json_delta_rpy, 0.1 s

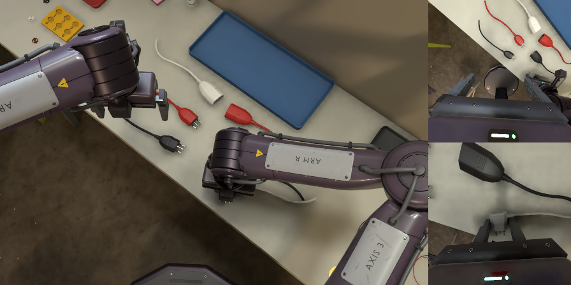R 397 -120 14, 0 0 -100, -15 -99 0, 41. L 483 70 250, 0 0 -100, 0 -100 0, 110. Camera 171 -94 977, 33 1 -94, 4 -100 0

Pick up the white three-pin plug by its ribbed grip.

{"right": {"position": {"x": 0.4, "y": 0.4, "z": 0.2}, "grip": 0.06}}
